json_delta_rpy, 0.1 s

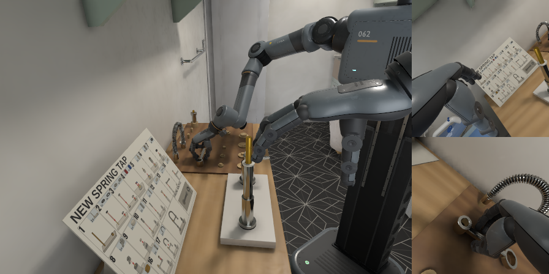R 523 -460 30, 3 -3 -100, 76 -65 4, 23, tips 17 27 124, 25 67 125, 6 67 124, -13 40 67. L 717 188 387, 15 -21 -97, -55 79 -26, 96, tips 17 13 122, 29 -106 123, 6 -107 125, -18 -107 121. Base. Camera 983 374 570, -46 -78 -42, -85 53 -6

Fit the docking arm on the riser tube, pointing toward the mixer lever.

{"right": {"grip": 0.15, "thumb": {"thumb_x": 0.0, "thumb_y": 1.0, "thumb_z": 0.0}, "index": {"index_x": 0.0, "index_y": -1.0, "index_z": 0.0}, "middle": {"middle_x": 0.0, "middle_y": -1.0, "middle_z": 0.0}}}
